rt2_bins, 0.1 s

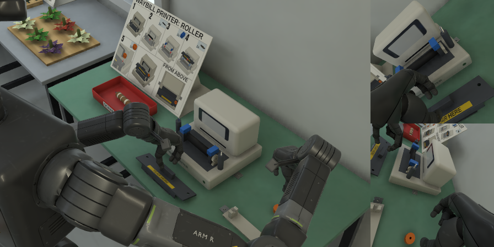R 502 -377 131, 0 1 -100, 64 77 1, 28, tips 15 17 124, 15 76 125, 7 44 74, -10 40 66, -21 39 59. L 431 -53 64, -10 3 -99, -97 24 10, 28, tips 15 -26 125, 23 -68 125, 6 -68 125, -10 -40 66, -21 -40 59. Base. Camera -304 -647 1052, 61 44 -66, 58 -81 -1

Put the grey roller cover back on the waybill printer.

0 128 126 128 128 128 132 180 128 128 128 128 128 128 128 128 128 128 128 128 128 128 128 128 128 128 128 128 129 182 128 128 128 128 128 128 128 128 128 128 128 128 128 128 128 128 128 128
